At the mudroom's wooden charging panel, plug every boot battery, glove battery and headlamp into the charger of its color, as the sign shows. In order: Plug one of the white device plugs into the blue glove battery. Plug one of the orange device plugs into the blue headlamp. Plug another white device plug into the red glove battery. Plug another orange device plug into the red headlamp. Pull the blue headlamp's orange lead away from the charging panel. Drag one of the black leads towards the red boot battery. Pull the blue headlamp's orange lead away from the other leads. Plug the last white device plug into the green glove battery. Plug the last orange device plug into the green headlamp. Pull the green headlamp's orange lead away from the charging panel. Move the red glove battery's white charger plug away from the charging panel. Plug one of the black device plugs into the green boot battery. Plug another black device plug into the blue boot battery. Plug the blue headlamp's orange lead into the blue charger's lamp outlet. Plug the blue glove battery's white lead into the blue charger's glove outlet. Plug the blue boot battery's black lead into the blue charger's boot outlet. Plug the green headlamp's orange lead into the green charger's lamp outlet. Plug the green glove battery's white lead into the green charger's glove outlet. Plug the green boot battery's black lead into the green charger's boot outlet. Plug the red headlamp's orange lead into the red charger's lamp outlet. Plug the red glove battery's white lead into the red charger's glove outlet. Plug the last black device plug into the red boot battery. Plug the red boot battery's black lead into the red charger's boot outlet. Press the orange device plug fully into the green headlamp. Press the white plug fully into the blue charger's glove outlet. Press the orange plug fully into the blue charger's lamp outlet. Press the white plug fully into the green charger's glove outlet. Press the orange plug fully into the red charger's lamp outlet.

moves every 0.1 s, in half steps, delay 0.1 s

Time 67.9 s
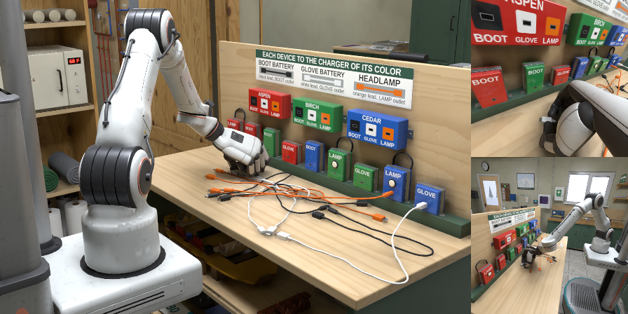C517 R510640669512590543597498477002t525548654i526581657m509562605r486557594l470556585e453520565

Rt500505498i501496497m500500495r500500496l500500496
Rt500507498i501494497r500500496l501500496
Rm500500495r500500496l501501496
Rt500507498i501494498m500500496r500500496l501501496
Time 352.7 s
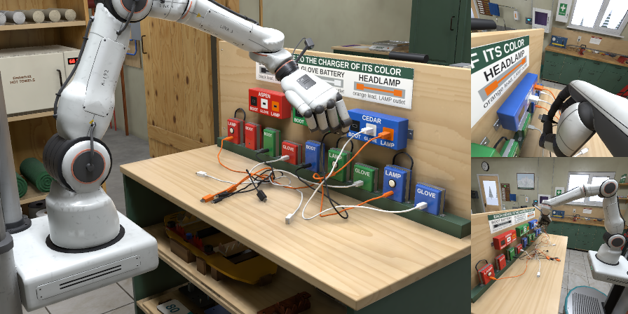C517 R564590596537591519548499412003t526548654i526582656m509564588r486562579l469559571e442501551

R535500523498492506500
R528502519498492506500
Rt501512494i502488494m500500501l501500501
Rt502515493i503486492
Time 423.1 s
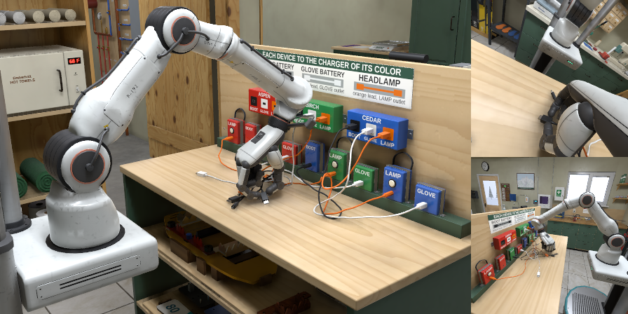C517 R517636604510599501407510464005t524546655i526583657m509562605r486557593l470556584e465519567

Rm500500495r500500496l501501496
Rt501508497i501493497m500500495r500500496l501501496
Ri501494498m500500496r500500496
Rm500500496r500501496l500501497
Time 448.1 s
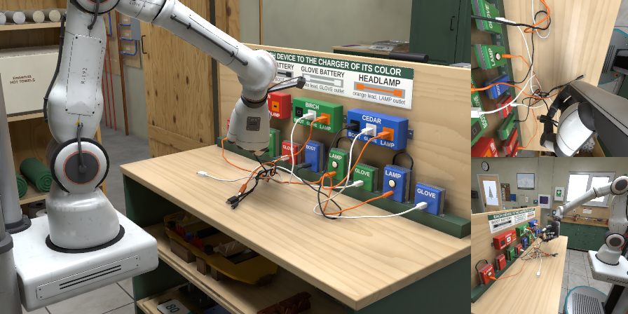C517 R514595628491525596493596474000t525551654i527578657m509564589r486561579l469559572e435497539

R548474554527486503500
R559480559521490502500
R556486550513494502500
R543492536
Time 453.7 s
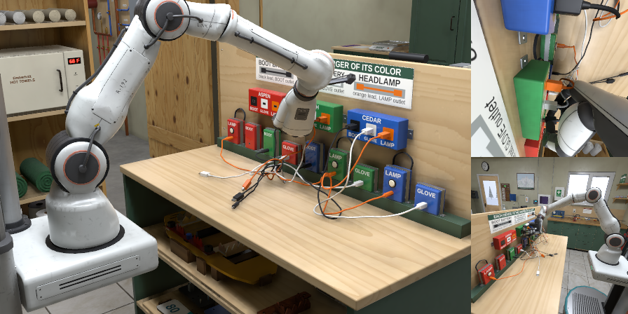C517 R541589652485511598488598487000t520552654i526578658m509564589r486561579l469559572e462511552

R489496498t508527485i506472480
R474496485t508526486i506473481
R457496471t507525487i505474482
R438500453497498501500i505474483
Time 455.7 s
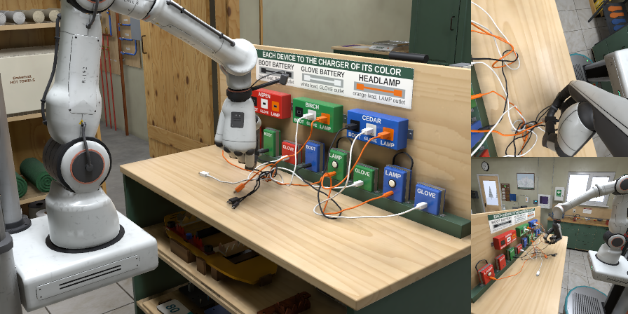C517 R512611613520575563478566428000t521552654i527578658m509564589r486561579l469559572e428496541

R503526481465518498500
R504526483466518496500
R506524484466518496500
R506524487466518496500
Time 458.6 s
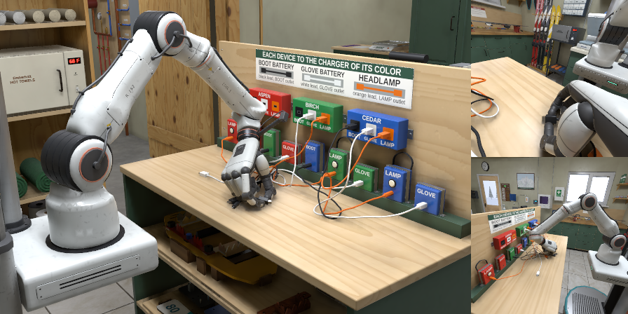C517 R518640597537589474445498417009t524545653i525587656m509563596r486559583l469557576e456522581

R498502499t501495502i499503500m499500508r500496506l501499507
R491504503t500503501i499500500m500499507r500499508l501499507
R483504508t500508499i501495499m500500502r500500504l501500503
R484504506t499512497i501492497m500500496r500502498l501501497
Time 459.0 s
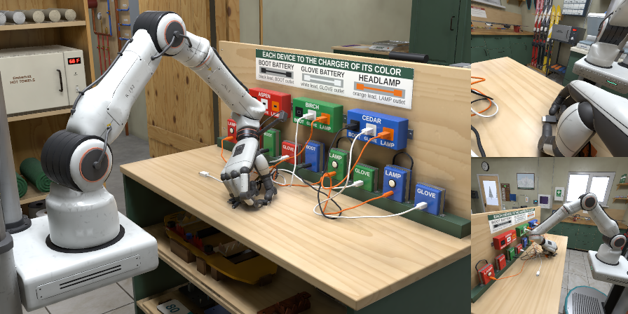C517 R517640598537589474445498417007t526547654i525588656m509562604r486557592l470555584e456522581

Rt499509497i501492497m500500495r500500496
Rm500500495r500500496l501501496
Rm500500496r500501496l501501497
Rt500506498m500500496r500501496l501501497
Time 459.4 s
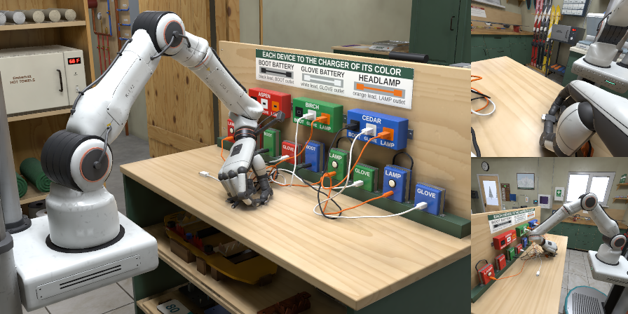C517 R516640599536589474445498417002t526551653i525585655m509562597r486557586l470557578e455522582

Ri501494498m500500496r499501496l500501497
Rt499505499m500500496r499501496l500501497
Rt499504499i501495499m500500496r499501496l500501497
Rt499503499i501497499m500501497r500501497l500501497
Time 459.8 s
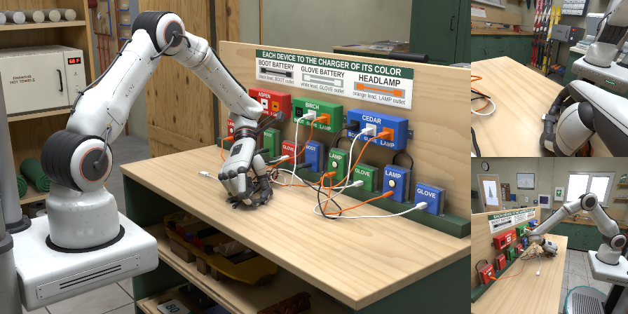C517 R516640599537589474445498417001t526551653i525585655m509562592r486558581l469558574e455522582

Rt499502500m500502498r500502498l500501498
Rt499501500i500499500
Rt499500501m500500502r500501502l501499502
R498502496499496502500i500499500m500500501r500500501l500499501
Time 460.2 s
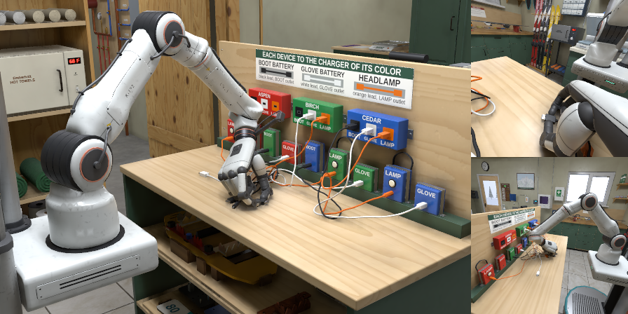C517 R516640599537589474445498417003t526550653i526586656m509564590r486560580l469559573e455522582

R498502496499488502500t500501500i500499500r500499500l500500499
R498502496500488500500t500499500i500501500m500500499l500501499
R498502499500492500500t500498500i500502500
R494502501t499497500i500503500
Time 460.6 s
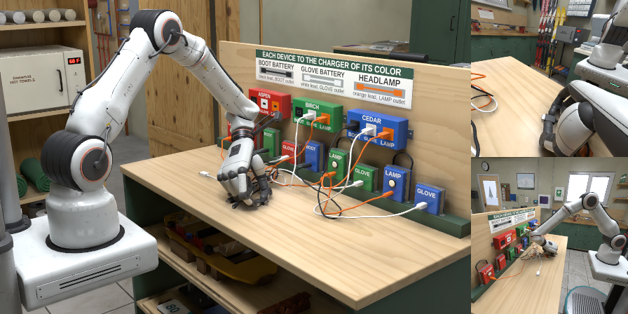C517 R516640599538589476450498413004t527550653i526587655m509563590r486559580l469559573e454521581

R485502504t499497500i500503500
R482502505t499495500i500504500
Ri499504501
R496500499502500501500t498496501
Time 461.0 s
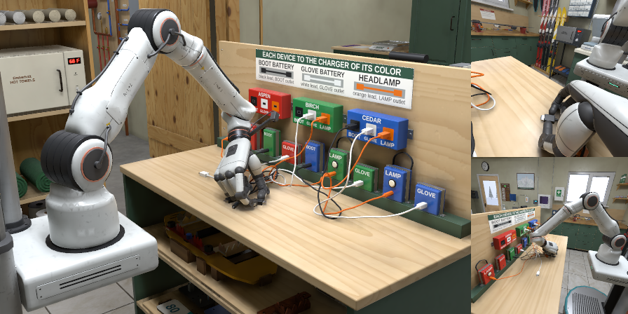C517 R514640600538589476451498413009t527546652i526590655m509563590r486559580l469559573e453521582

Ri499503501
hold
Ri500502501
R499496497t498495502i499504502m500499505r500499503l501498503
R499484497500498500500t497494502m500498510r500498509l500499505
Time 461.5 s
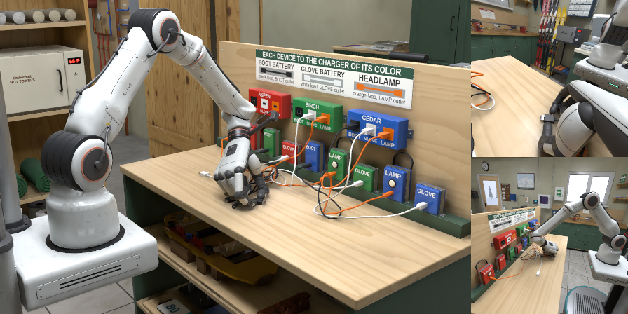C517 R513640600538589476451498413012t526544653i525592655m509563590r486559580l469559573e453521581

R490470501500492500500t497494502i498504502m500498510l501498507
R470458509500484500500t500499500i500499500m500500508r500499504l501499504
R463462511500482500500t501502500i501497500m500501505r500500503l500500502
R479480505r500500503l500500502
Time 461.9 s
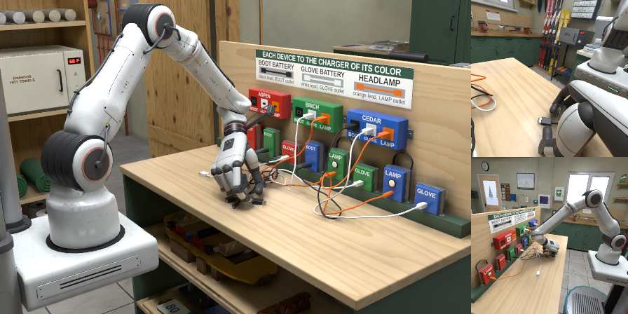C517 R510634602540589480458498409018t524539655i524595657m509561603r486557589l469557580e447515578

Rm500500502
R501500498r500500503l500500502
R499498497l500500502
hold
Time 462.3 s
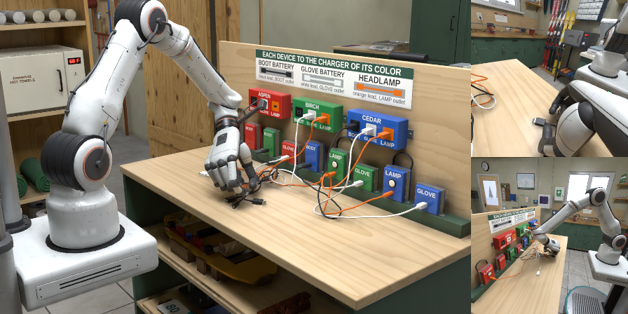C517 R508632602540589480460498408015t524541655i525593657m509562605r486557593l469557583e446515578

Rl501499501
R501498496l501499501
hold
hold
hold
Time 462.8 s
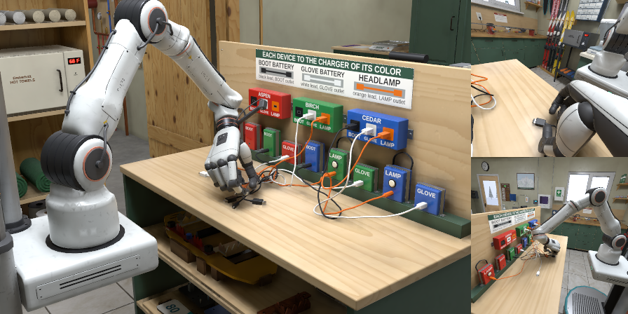C517 R508632602540589480460498408015t524541655i525593657m509562605r486557594l470556584e446515578

R506506492500492500500
R513512485500484500500
R514516483500486500500
R511518488501490498500
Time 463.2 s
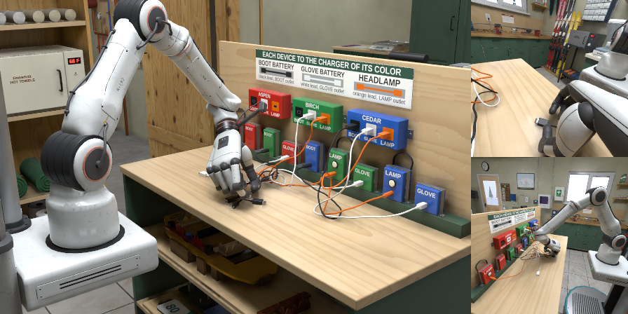C517 R511635600541590483467497406015t524541655i525592657m509562605r486557594l470556584e446514577

R504522493
R501524496
R499520497
R499514497
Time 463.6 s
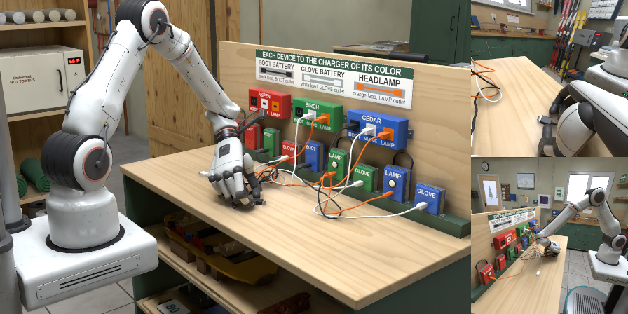C517 R512640599542589484469498405014t525541654i525592657m509562605r486557594l470556584e447516579

R499510497t500502501i500497500
Rt500504501i500495500
Rt499504501
R501508496499500502500i500496501
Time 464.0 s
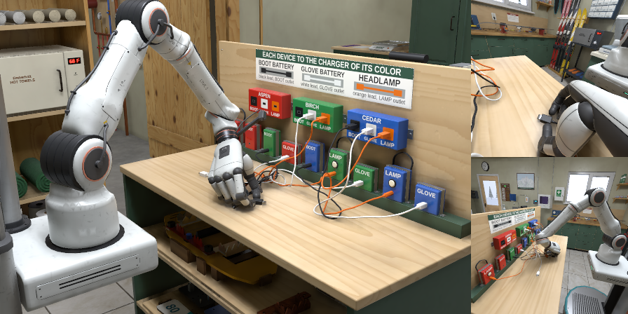C517 R512640600543589485470499405010t526544654i525588656m509562605r486557594l470556584e447516579

Ri500496501
Rt498503500i500496500
Ri500495500
Rt498503500i500496500
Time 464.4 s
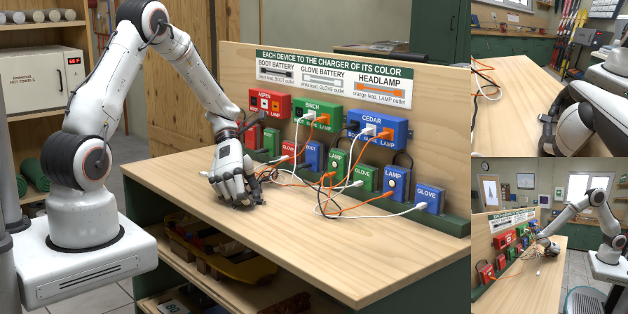C517 R512640600542589485470499405006t526546654i525583656m509561605r486557594l470556584e447516579

Rt499500501i500501501
Rt499501500i500499500m500500499r500500499
Rt499504499i500496498m500500496r500500496l500500497
Rt499506498i501494497m500499495l501501496
Rm500500495r500500496
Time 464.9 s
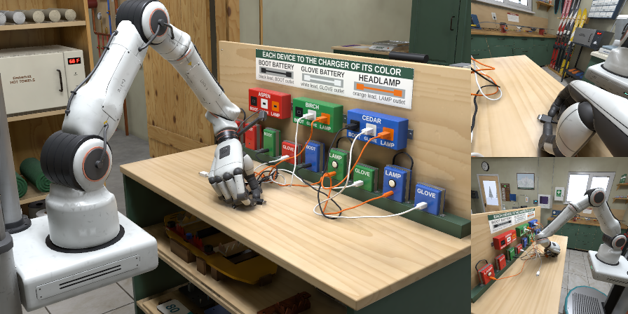C517 R512640600542589485470499405004t526546653i526581655m509561602r486557590l470556581e447516579

Rt499507499i501494498m500500495r500500496l501501497
Rm500500496r500500496l500501497
Rm500500496r499501496l500501497
Rm500500496r499501496l500501497
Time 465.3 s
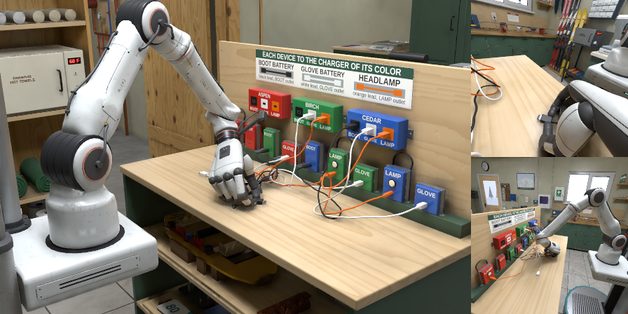C517 R512640600542589485470499405003t526547653i526581656m509561596r486557586l470558577e447516579

R499502494t500510497i502492496m500500496r500501496l500501497
R498480496500498500500t501517494i503485493m500501497r500502498
R498452499500494500500t502523490i504479488m500502498r500502498l500500498
R500428507500482500500i504478487m500502498r499502498
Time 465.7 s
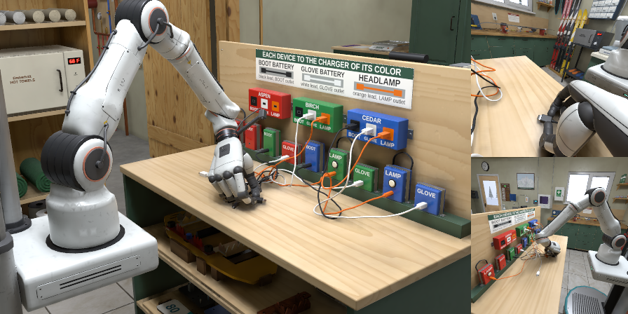C517 R512636600542589486472499404002t525548654i527581657m509563591r486559582l469559574e445513576

R498422513500474500500t502524489i504477486l500501498
R497434519498468499500m500501499r499502498
R498446525498466499500m500500499
R500452529500464500500
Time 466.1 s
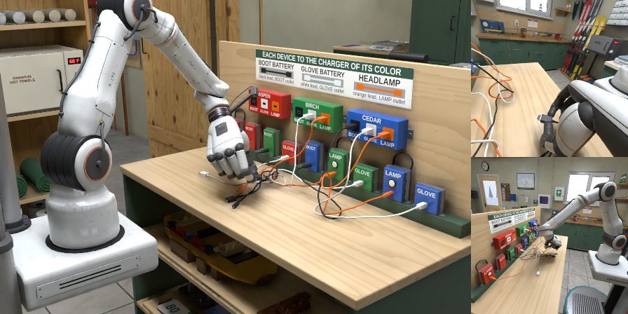C517 R511621605544590496494498400003t524549654i526582657m509564590r485561580l469560572e437506568

R502448533500464500500
R504448537500464500500
R509446544500464500500
R515442549500464500500t504521490i505478487
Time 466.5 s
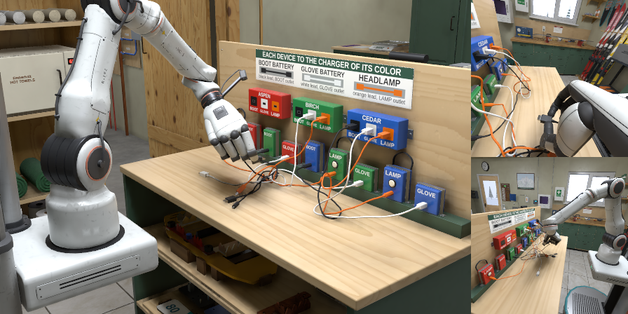C517 R512610614543590508522498402002t524549654i526582657m509564589r485561580l469560572e432502562

R521436555502464501500t503517492i504481489m500501499r500501499
R529436561503466499500i504482490
R538438565501472498500t502515494i503484492l500500499
R551448564501480498500t502511495i502487493
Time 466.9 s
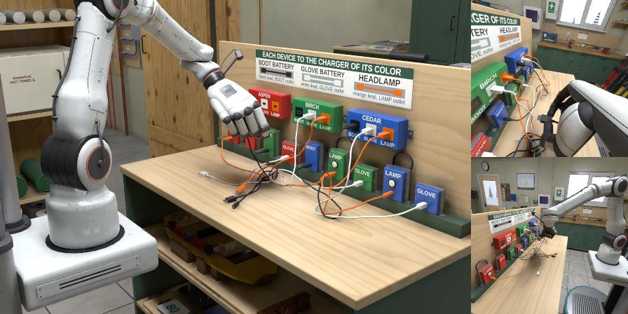C517 R519597628539590518545499411003t525549654i528581657m509565588r485562579l468560572e430501560

R560460562503488499500t502514494i500485491
R557474551t503517493i503483490l501500500
R546486536501498498500t503519491i504481488l501500501
R525494517t503521490i504479487
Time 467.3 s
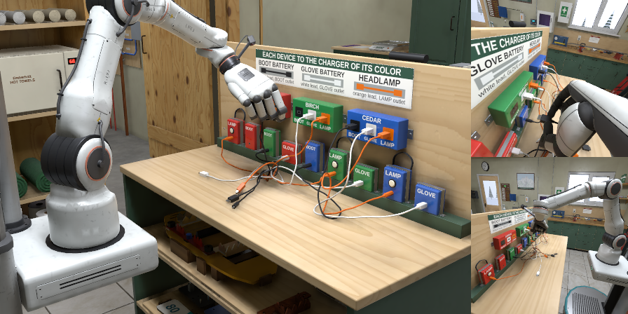C517 R530591640537591520550499413003t525549654i527581657m509565588r485562579l468560572e436505567

Rt504523488i504476485
R501498496
hold
hold
